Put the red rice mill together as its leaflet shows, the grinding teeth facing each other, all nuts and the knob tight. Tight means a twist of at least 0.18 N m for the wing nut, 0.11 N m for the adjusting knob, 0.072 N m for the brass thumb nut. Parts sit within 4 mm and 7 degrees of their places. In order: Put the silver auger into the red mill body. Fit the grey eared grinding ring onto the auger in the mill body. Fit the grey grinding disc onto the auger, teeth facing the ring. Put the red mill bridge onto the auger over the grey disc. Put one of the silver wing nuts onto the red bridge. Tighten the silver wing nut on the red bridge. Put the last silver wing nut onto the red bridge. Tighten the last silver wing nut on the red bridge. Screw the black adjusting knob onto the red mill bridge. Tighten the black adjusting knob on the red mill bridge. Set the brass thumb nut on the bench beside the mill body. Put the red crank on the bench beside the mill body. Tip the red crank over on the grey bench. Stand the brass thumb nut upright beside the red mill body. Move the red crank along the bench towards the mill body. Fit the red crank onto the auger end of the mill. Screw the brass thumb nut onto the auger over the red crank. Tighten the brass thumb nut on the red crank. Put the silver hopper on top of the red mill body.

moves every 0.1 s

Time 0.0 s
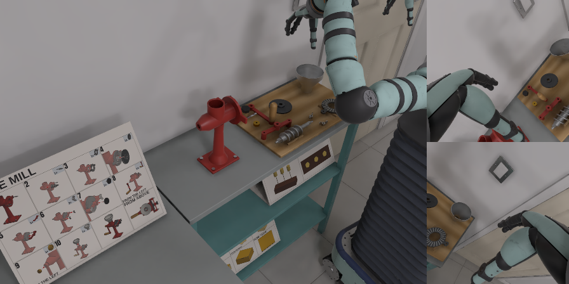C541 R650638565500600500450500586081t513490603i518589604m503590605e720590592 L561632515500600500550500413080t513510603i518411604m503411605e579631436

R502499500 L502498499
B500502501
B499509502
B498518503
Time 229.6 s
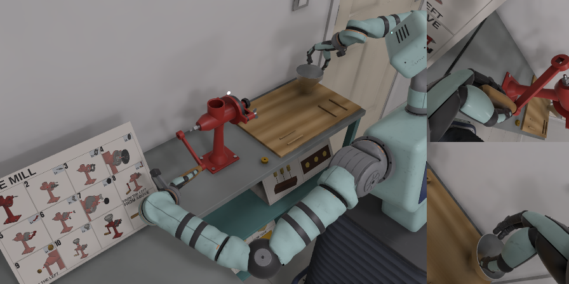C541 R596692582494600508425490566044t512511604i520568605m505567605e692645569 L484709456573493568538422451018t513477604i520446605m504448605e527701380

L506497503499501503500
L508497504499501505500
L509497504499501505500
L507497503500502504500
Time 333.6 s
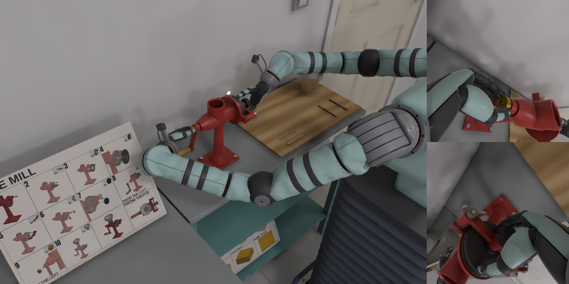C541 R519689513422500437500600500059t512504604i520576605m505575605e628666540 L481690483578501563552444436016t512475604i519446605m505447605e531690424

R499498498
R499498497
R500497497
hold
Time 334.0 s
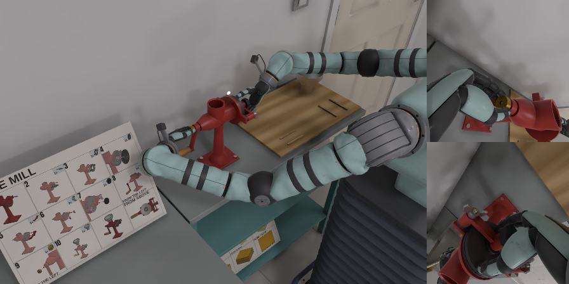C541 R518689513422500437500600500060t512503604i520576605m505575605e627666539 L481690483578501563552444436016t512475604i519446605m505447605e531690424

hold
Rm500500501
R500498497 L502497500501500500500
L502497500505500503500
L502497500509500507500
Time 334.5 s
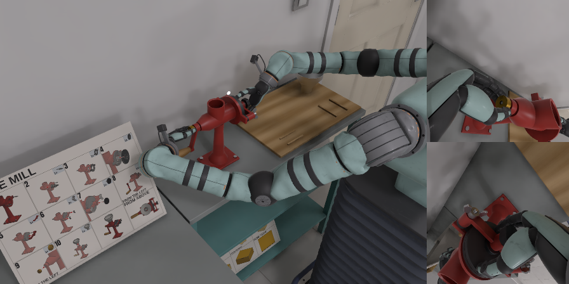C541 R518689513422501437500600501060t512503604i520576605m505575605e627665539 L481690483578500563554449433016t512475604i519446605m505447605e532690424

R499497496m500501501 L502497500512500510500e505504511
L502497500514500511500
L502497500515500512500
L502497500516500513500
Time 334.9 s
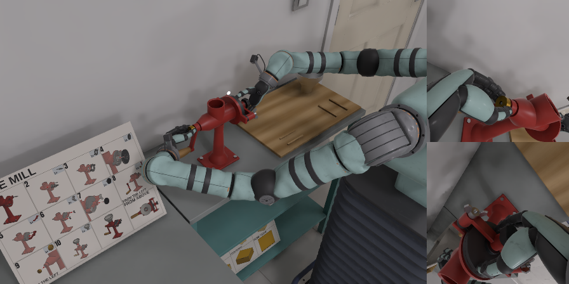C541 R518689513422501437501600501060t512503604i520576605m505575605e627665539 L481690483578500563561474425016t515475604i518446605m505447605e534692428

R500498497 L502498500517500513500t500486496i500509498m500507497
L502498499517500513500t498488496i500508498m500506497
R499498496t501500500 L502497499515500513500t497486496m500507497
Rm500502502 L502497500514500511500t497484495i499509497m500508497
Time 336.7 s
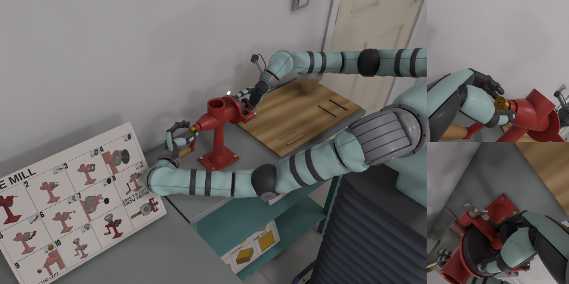C541 R518689512422500437500600500048t513506605i520566605m505567604e627665539 L482690483578500563563510423037t515485604i520437605m505434605e534691431

Rt500508500i500501501m500503501 Lt498503500
Rt500505500i500503501m500503501 Lt498501500
R500500497t500504500m500504500 Lm500501500
R504500500t500502500i500504500
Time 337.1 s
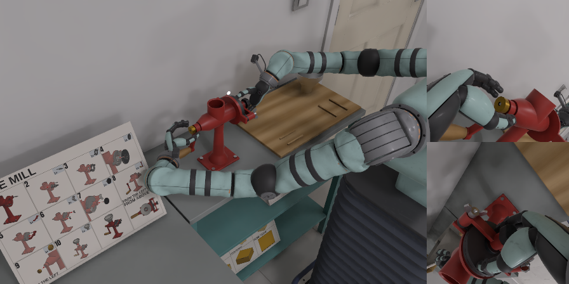C541 R519689513422500437500600501049t513507605i520567606m505570605e627665539 L482690483578500563563510423042t513488604i520434605m506433605e534691431

R509499505t500506500i500502500m500499500
R517497512t499501500i500502500m500500501
R523497516 L502497499
R520498514501499501500m500501500 L501497497500500501500
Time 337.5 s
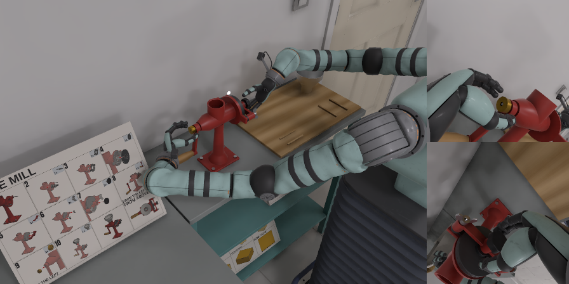C541 R525689518422500437500600501049t513509605i520570606m505571606e633667544 L481690482578500563563510423042t513488604i520434605m506433605e534691431

R510498507 L500497497
L500498498
hold
hold
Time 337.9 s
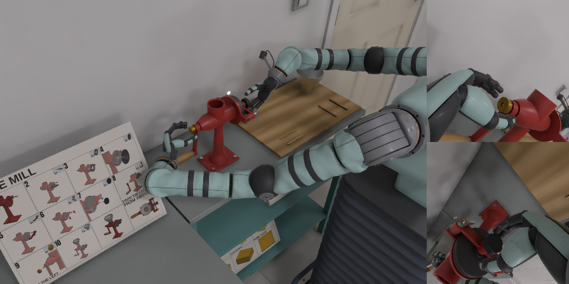C541 R526689519423501437499600502049t513509605i520570606m505571605e635667546 L480690482578500563563511423042t513488604i520434605m506433605e534691431

hold
R508498504 L498497494500500502500
R513498508501500500500 L495497488501500505500
R514498510506497501500 L498496488502500510500
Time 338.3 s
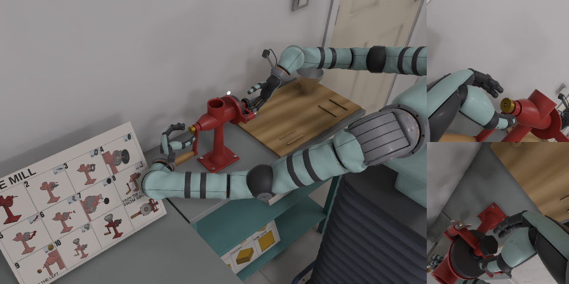C541 R529689521423502436499600503049t513509605i520570606m505571605e637667548 L479690479578503563562515423042t513488604i520434605m506433605e532689429

R514498511511494501500 L503496489502500515500
R513498511514492501500 L506495490503500518500
R512498509515492501500 L506495490504500518500
R513498509516492501500 L505497489504500518500
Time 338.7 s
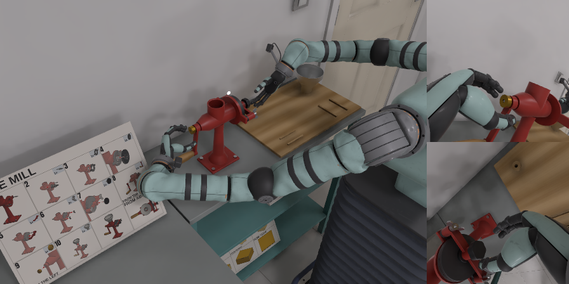C541 R535689525430515430496597524049t512509605i520570606m505571605e640663552 L480689474574521564556534424042t513488604i520434605m506433605e532690428

R514498510516491501500 L505498488503500518500
R516499512516491500500 L505498488503500517500
R518499513516491501500 L504498487504499517500
R520499514515491501500 L504499486504499518500
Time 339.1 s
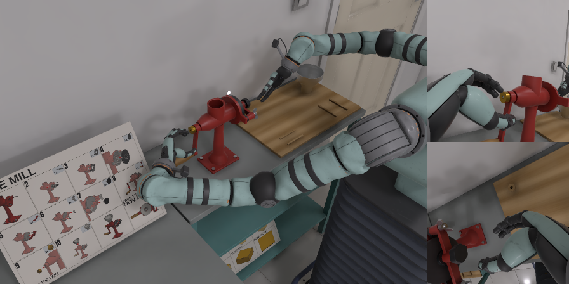C541 R541690530439530427491589544049t512509605i520570606m505571605e645657557 L481690469567535566546550427042t513488604i520434605m506433605e533692425

R521499515515491501500 L504499486503500518500
R522500517516491501500 L503499485503500518500
R523500518516491500500 L503501484503500518500
R524499519515490500500 L504501483503499517500e502504487
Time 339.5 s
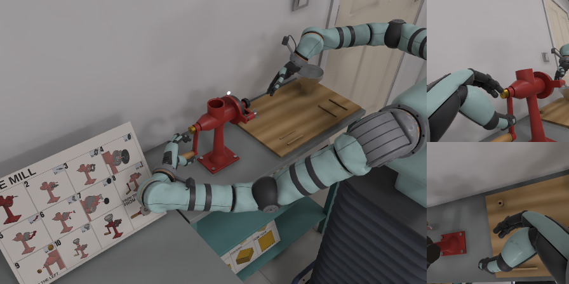C541 R551691539449549429481574564049t512509605i520570606m505571605e652651561 L481692462553550569529566430042t513488604i520434605m506433605e534693422

R525500520515490501500 L504501483503499517500e503505484
R527500521515490501500 L504502483503499518500e503504484
R527500522515490501500 L503502483504499518500e503504485
R527500523515490500500 L504502482503499518500
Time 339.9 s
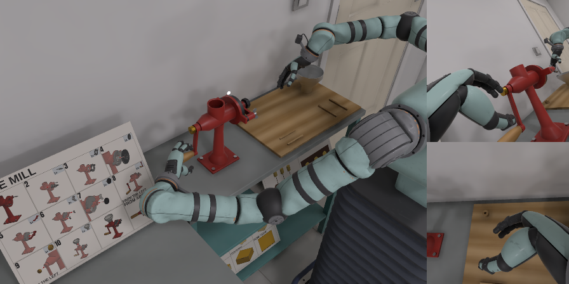C541 R561692547457562434471559575049t512509605i520570606m505571605e662646565 L482693455539558572513574434042t513488604i520434605m506433605e536696415

R528501524515490500500 L504502483502499518500
R528500524515490501500 L504501485503499517500e506504487
R528500524515490501500 L505501486502499516500e507504485
R528500525514490501500 L505499490501499513500e505504490
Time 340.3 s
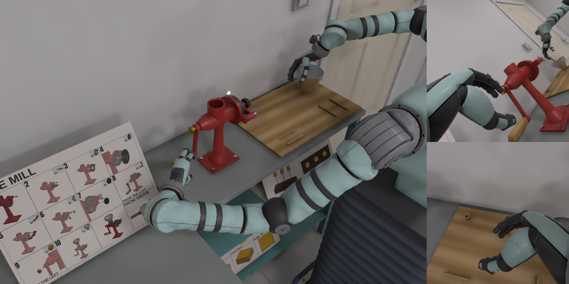C541 R575693560467577446457538582049t512509605i520570606m505571605e673642567 L482695448519564575492577436042t513488604i520434605m506433605e539698409

R529501526514490501500 L504498495501499510500e503503496
R528501526515490501500 L502499499e501501499
R527500525515490501500
R526501525514490501500
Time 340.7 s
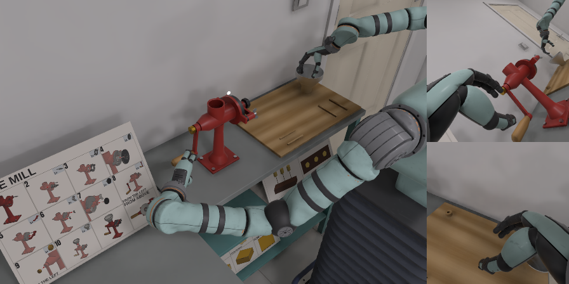C541 R586694571472587459445521581049t512509605i520570606m505571605e685639567 L483695447515564575488577437042t513488604i520434605m506433605e541699407

R526501524514489501500
R525501524515489502500
R523501523515490502500
R522502521514490502500
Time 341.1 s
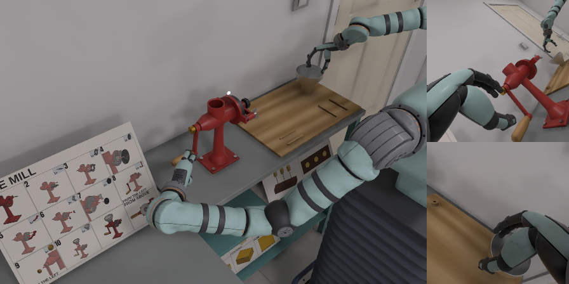C541 R597696583476594477431500572049t512509605i520570606m505571605e695637566 L483695447515564575488577437042t513488604i520434605m506433605e541699407

R521502520514489502500
R519503519514489502500
R517503518514490503500
R514504515514490503500
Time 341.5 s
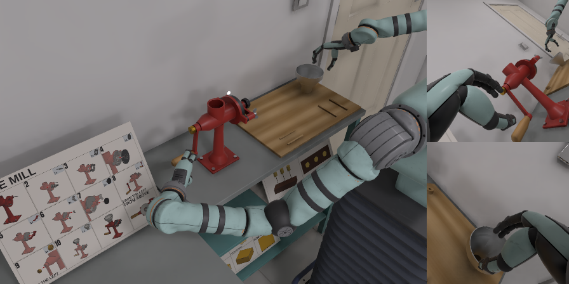C541 R604697591475596491421485560049t512509605i520570606m505571605e702637564 L483695447515564575488577437042t513488604i520434605m506433605e541699408

R512506512514489503500
R510507509514489503500
R508508506513490503500
R505507503510492503500
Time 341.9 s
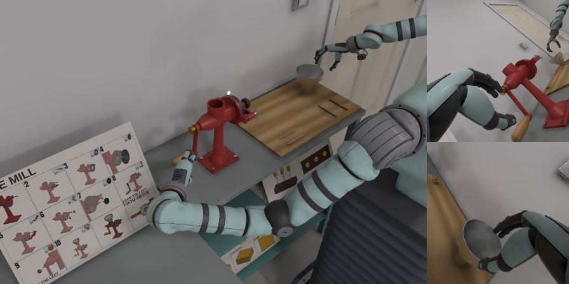C541 R609701596470595508413469539049t512509605i520570606m505571605e706639563 L483695447515564575488577437042t513488604i520434605m506433605e541699408

R503505501507494503500
hold
R501499499501499500500
hold
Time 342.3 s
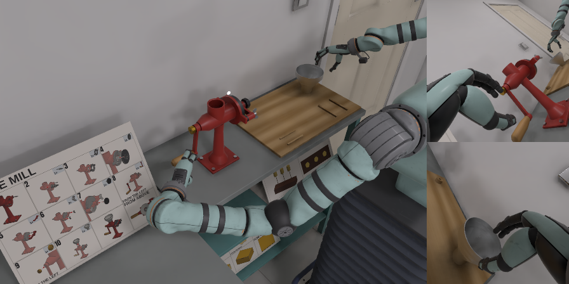C541 R609702597468594512412466534049t512509605i520570606m505571605e707640562 L483695448515564575488577437042t513488604i520434605m506433605e541699408

hold
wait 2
R500499499
R499499499 L500500500
hold
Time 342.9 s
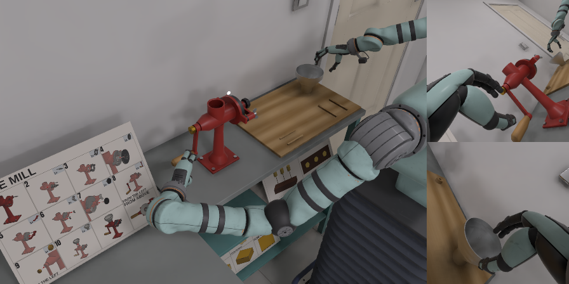C541 R608703597468594512412466534049t512509605i520570606m505571605e707640562 L483695448515564575488577437042t513488604i520434605m506433605e540699408

hold
L501498499
R501499499
R501502499t500504499i500496499m500495500
R501508499
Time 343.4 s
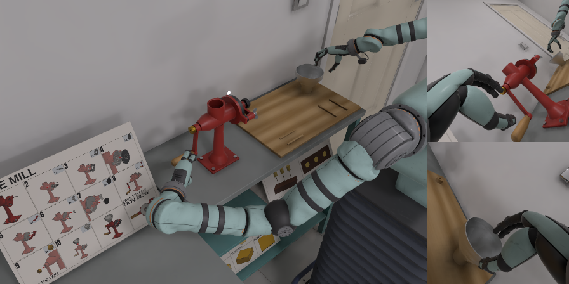C541 R608704597468594512412466534046t513510605i520568605m505569605e707641562 L483695448515564575488577437042t513488604i520434605m506433605e540699408

R501508499t500504500i500496500m500495500
Rt500504500i500495500m500495500
R501503499i500499500m500499500
R500508499t501511499i500495500m500495499
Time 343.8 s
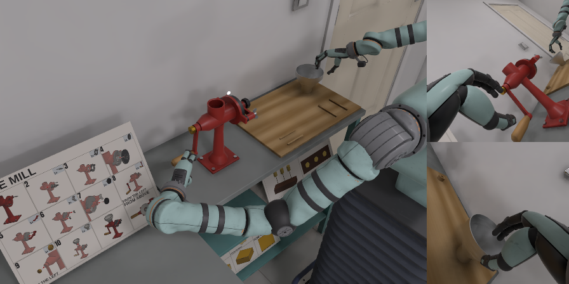C541 R608707597468594512412466534037t513515604i520564605m505564605e706643562 L482695448515564575488577437042t513488604i520434605m506433605e540699408

R500511499501500500500t500499500i501500500m500499500
R501512499t500507499i500496500m500495499
R501511500t499497500i501500500m500500501
R501508500i500499500
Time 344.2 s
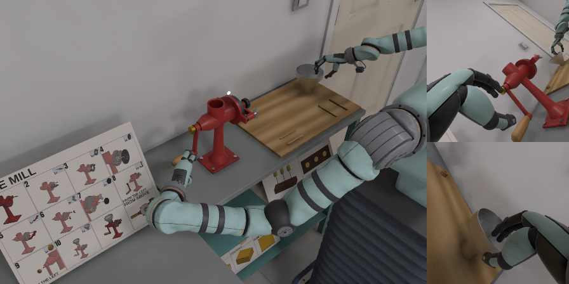C541 R608712597468594512412466534029t513519604i520562605m505561605e706648562 L482695448515564575488577437042t513488604i520434605m506433605e540699408

R501503499i500501500
R501500499m500501500
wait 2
Rt500502500i500498500m500497500
Rt500504500i500495500m500495500
Rm500495500
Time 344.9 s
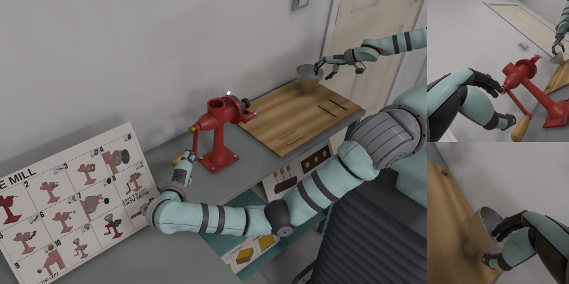C541 R608713597468594512412466534030t512518604i520561605m505560605e706649562 L482695448515564575488577437042t513488604i520434605m506433605e540699408

Rt500504500i500495500m500495500
Rt500503500i500495500m500495500
Rt500503500i500495500m500495500
Rt500503500i500495500m500495500
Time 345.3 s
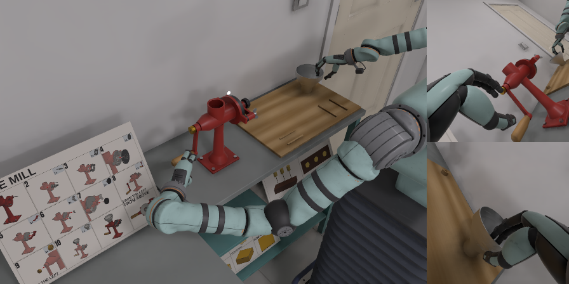C541 R608713597468594512412466534020t513522604i520555605m505554605e706649562 L482695448515564575488577437042t513488604i520434605m506433605e540699408

Rt500503500i500495500m500495500
Rt500503500i500495500m500495500
Rt500503500i500495500m500495500
Rt500504500i500495500m500494500
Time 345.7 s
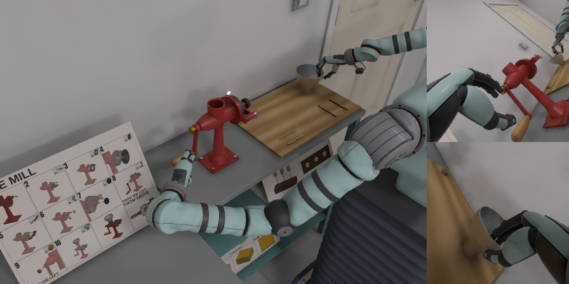C541 R608713597468594512412466534012t513525604i520549605m505549606e706649562 L482695448515564575488577437042t513488604i520434605m506433605e540699408

Rt500504500i500495500m500494500
Rt500504500i500495500m500495500
Rt500504501i500495500
Rt500502500
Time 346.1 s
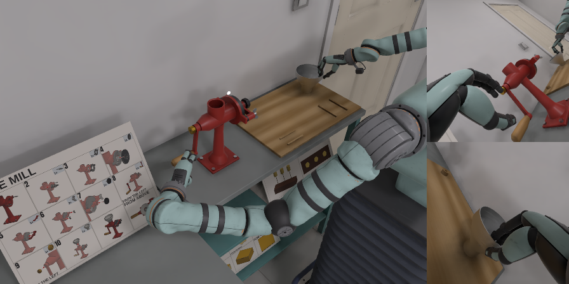C541 R608713597468594512412466534002t513528605i520544606m505543606e706649562 L483695448515564575488577437042t513488604i520434605m506433605e540699408

Rt500504499i499498499m500497499
Rt501510496i498495497m499495497
Rt502516493i497493496m499492495
Rt502515494i498494497
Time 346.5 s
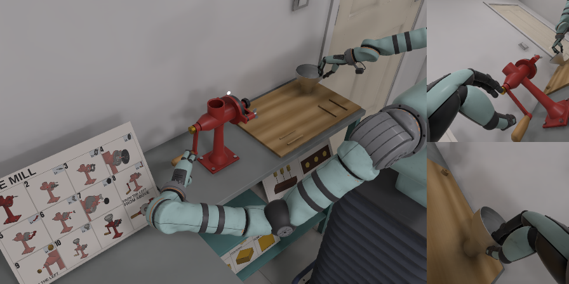C541 R608713597468594512412466534000t513530604i520542605m505542605e706649562 L482695448515564575488577437042t513488604i520434605m506433605e540699408

Ri498493498m499492496
hold
hold
Rt501514495
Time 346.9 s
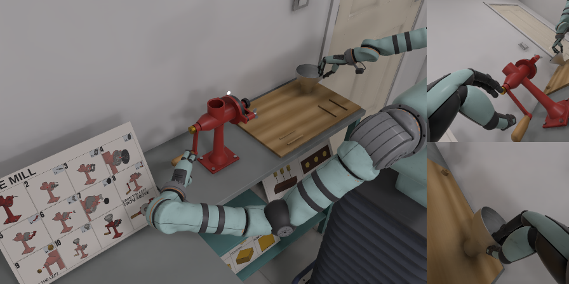C541 R608713597468594512412466534000t513531604i519542605m505541605e706649562 L482695448515564575488577437042t513488604i520434605m506433605e540699408

hold
R501495499
R501492499
R500489499
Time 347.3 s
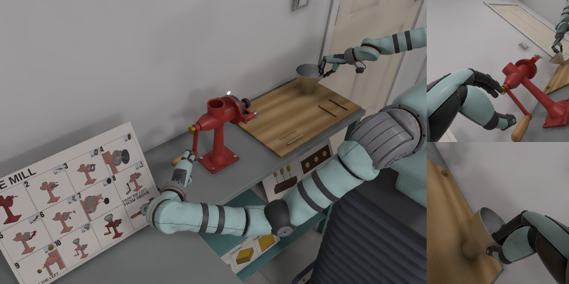C541 R608712597469594512412466534000t512530604i519542605m504541605e706648562 L482695448515564575488577437042t513488604i520434605m506433605e540699408

R500487499
R501487499
R501487499
R501489499
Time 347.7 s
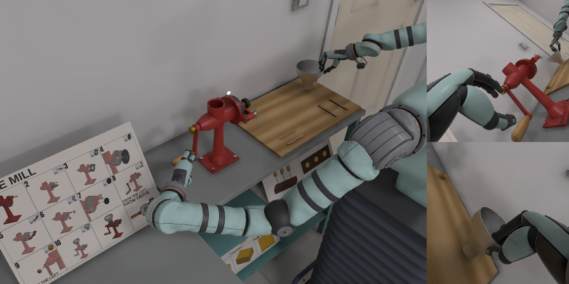C541 R608708597469594512412466534000t512530604i519542605m504541605e706644562 L482695448515564575488577437042t513488604i520434605m506433605e540699408

R501492499
hold
hold
hold
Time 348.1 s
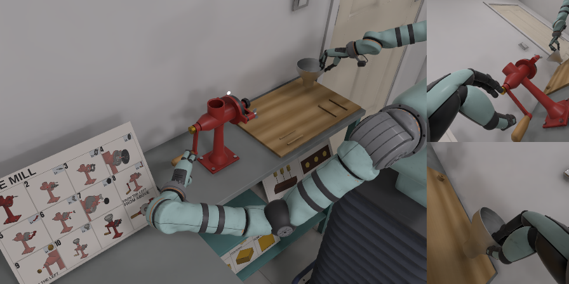C541 R608706597469594512412466534000t512530604i519542605m504541605e707643562 L482695448515564575488577437042t513488604i520434605m506433605e540699408

R501493499
R501487499
R499483497
R496481495500499500500
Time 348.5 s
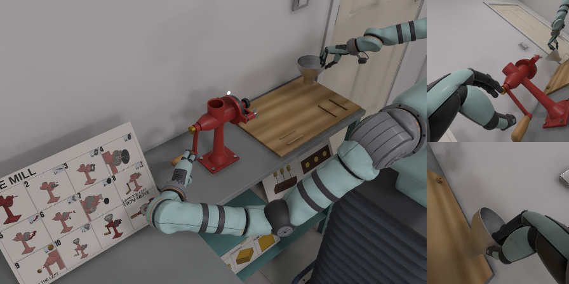C541 R608702596469594512412466534000t512530604i519542605m504541605e707640562 L483695448515564575488577437042t513488604i520434605m506433605e540699408

R491481491500498499500
R486482487500498499500
R481483482499498499500
R478482479
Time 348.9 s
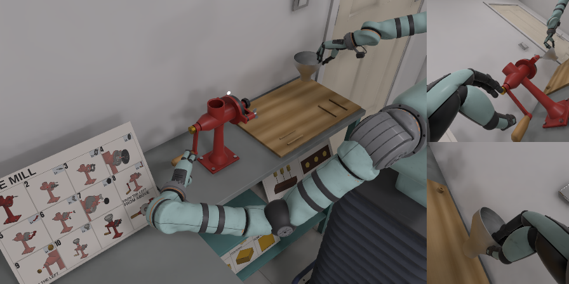C541 R603695592470595511411468532000t512530604i519542605m504541605e704637563 L483695448515564575488577437042t513488604i520434605m506433605e540699408

R476481477500499499500t500514495i499493497
R474481474500498499500
R473480473
R472480472500499500500
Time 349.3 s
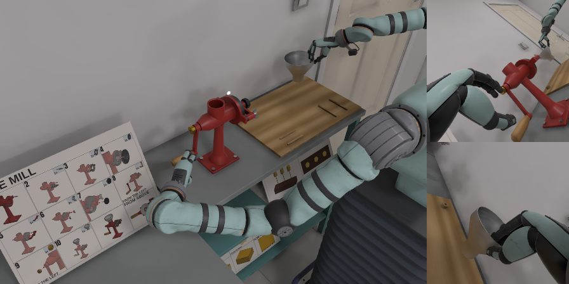C541 R590687580471595510410470530000t511530604i520541605m504541606e696637566 L482695448515564575488577437042t513488604i520434605m506433605e540699408

R471481471500498500500
R471481470
R472481471
R472482471500499501500
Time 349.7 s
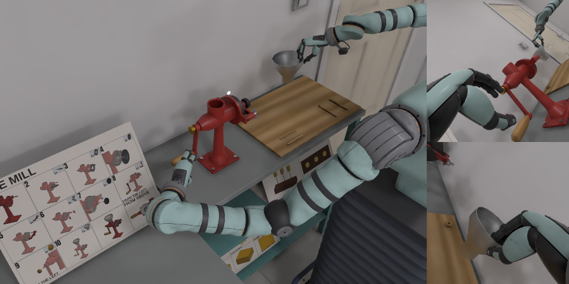C541 R577679568472595509409470529000t511530604i520541605m504541606e684636567 L482695448515564575488576437042t513488604i520434605m506433605e540699408

R472482470500498500500
R473482470
R473483470500499501500t502515495m500491495
R473483469
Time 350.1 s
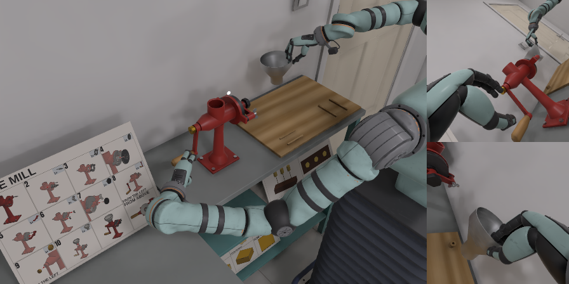C541 R564672555472596509408470527000t511530604i520541605m505541606e669634567 L482695448515564575488577437042t513488604i520434605m506433605e540699408

R473482469500499501500
R473483469
R473483469501499501500
R473483469501498501500
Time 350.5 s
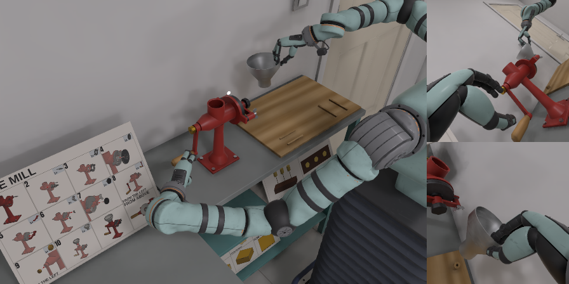C541 R551666541471595509408470525000t512530604i520541605m507541606e653629563 L482695447515564575488577437042t513488604i520434605m506433605e540699408

R474484469
R474484469500499501500
R475484469500499502500
R475484468500499502500t503515495i498495498m497490494
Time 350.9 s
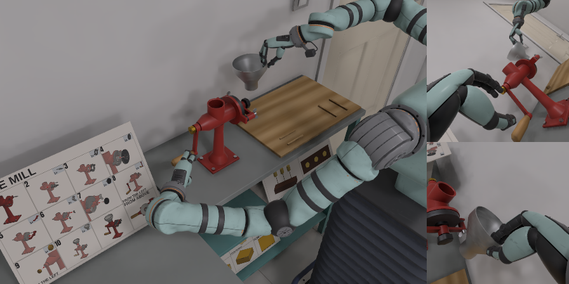C541 R538659527471595508408470524000t512530604i520541605m507541606e638625555 L482695447515564575488577437042t513488604i520434605m506433605e541699408

R475484468e470495477
R474485467501498502500e469497474
R475485467e472496473
R476486468500499502500
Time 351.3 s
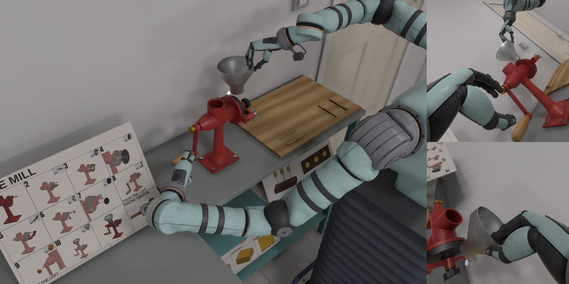C541 R526654513470595508407469522000t512530604i520541605m507541606e625622543 L482695447515564575488577437042t513488604i520434605m506433605e541699408

R478487469500499503500
R480489472501498503500
R483492476501498503500e485491475
R487494479501498503500e489489478
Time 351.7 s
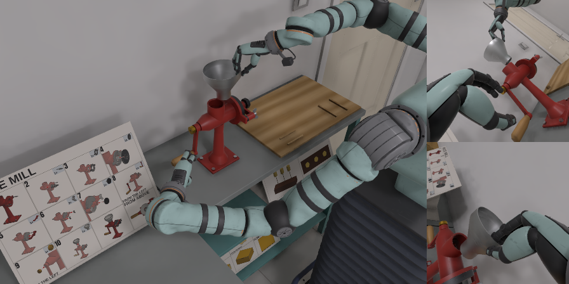C541 R516650500467594508408466519000t512530604i520541605m507541606e616619531 L482695447515564575488577437042t513488604i520434605m506433605e541699408

R492496485500498503500e491493484
R496499491500499503500e496497491
hold
R501498500
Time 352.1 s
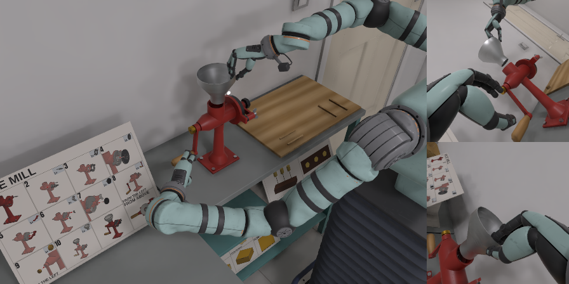C541 R513650495465593508409464518000t512530604i520541605m507541606e614616527 L482695447515564575488577437042t513488604i520434605m506433605e541699408

hold
hold
hold
Rt504515494m497489493
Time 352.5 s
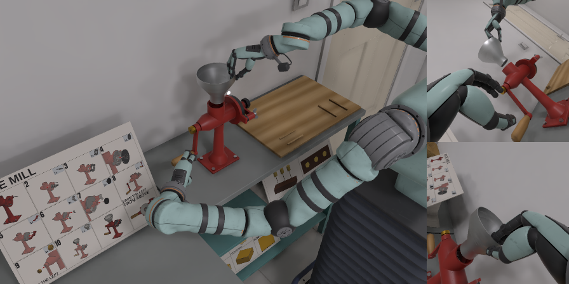C541 R513650495464593508409464518000t512530604i520542605m507541606e614616527 L482695447515564575488577437042t513488604i520434605m506433605e541699408

R503498500
hold
R503497500
hold
